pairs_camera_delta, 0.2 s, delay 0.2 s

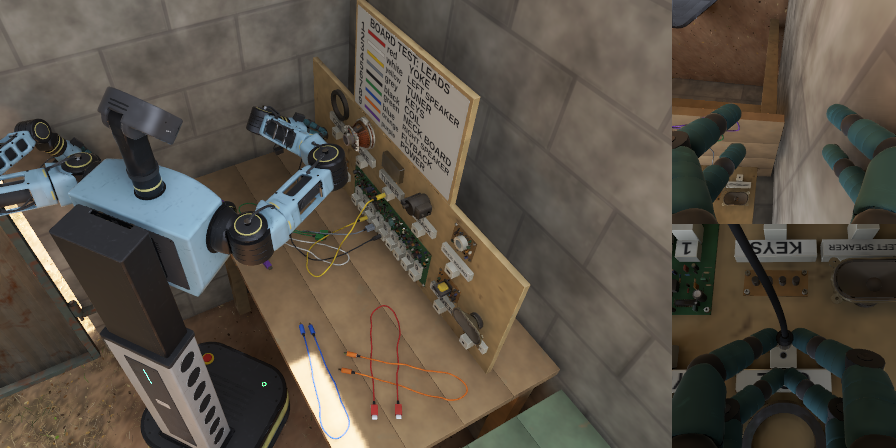R -50 -268 1674, 73 8 68, -47 -66 59, 7, tips 19 -11 131, 19 12 131, -19 5 130, -19 -6 130. L -722 -162 1642, 38 37 85, -58 -62 53, 65, tips 19 40 131, 19 -41 131, -19 -41 131, -19 41 131. Base. Camera 1318, 0 -66 -75

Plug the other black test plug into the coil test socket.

R: position x=+11 y=-8 z=-2 rotation rx=+0.0 ry=-0.4 rz=+0.0 grip=-7 thumb thumb_x=+0 thumb_y=+26 thumb_z=-16 index index_x=+0 index_y=-39 index_z=-29 middle middle_x=+0 middle_y=-36 middle_z=-29 ring ring_x=+0 ring_y=+36 ring_z=-29 | L: position x=+0 y=+0 z=+0 rotation rx=-0.1 ry=+0.1 rz=+0.0 grip=+1 thumb thumb_x=+0 thumb_y=+0 thumb_z=+0 index index_x=+0 index_y=+0 index_z=+0 middle middle_x=+0 middle_y=+0 middle_z=+0 ring ring_x=+0 ring_y=+2 ring_z=+0 | base forward=+0 left=+0 turn_left=+0.0
